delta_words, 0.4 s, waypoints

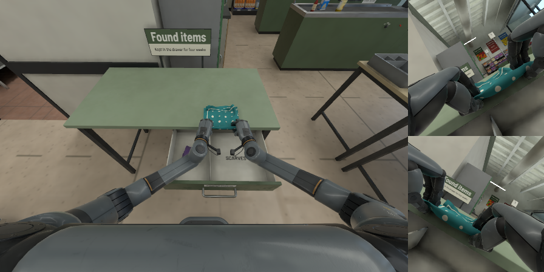R 168 592 489, -18 69 70, -4 -71 70, 6, tips 17 32 123, 24 56 125, 6 54 125, -13 54 121. L 37 590 494, 21 69 69, -6 72 -70, 2, tips 17 -32 124, 24 -50 125, 6 -51 125, -13 -53 121. Base. Head 0 54. Camera 1454, 0 81 58, 100 0 0

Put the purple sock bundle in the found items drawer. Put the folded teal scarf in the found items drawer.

R left 1 up 13 away 1 tipaway 0 close 6t500507500i499491499m500493500r500493500 L up 14 away 1 tipaway 0 close 2t501490499i500503499m500505499r500505500 B500500500 E500500
